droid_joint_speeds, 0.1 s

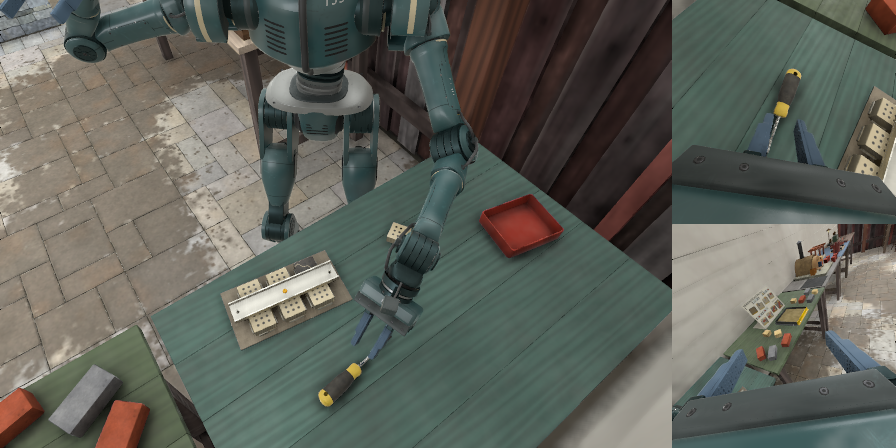R joints 14 70 57 144 70 -106 -135, 318 -417 484, 92 -25 -29, -29 -95 -12, 110. L joints 49 21 -38 63 -128 57 -17, 680 164 63, 54 -37 -75, -57 -82 -1, 30. Torso joints 425. Base. Camera 964 131 837, -59 -5 -81, -8 100 0

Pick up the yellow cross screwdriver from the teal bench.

[0.00, -0.01, 0.01, 0.00, 0.00, -0.01, -0.01, 0.00, -0.02, -0.03, 0.03, -0.35, 0.35, -0.12, -0.70, 0.73, 0.000, 0.000, 0.000, 0.00]
